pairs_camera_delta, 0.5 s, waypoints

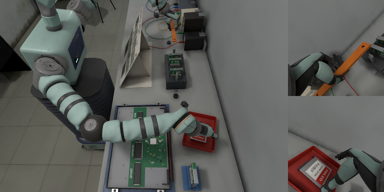R 242 153 698, 13 35 93, 95 21 -21, 81, tips 12 -10 103, 19 85 106, 5 89 105. L 173 -397 985, 10 58 81, -100 4 9, 17, tips 13 -23 105, 20 -54 105, 6 -53 106. Base. Camera 743, -9 -58 -81

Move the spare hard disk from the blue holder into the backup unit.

R: position x=-29 y=+65 z=-66 rotation rx=-9.2 ry=-4.8 rz=-6.3 grip=-33 thumb thumb_x=+0 thumb_y=+20 thumb_z=+1 index index_x=+1 index_y=-17 index_z=+0 middle middle_x=+0 middle_y=-22 middle_z=+0 | L: position x=+0 y=+0 z=+0 grip=-15 thumb thumb_x=+1 thumb_y=-13 thumb_z=-3 index index_x=-1 index_y=+5 index_z=-2 middle middle_x=-1 middle_y=+7 middle_z=-2 | base forward=+0 left=+0 turn_left=+0.0
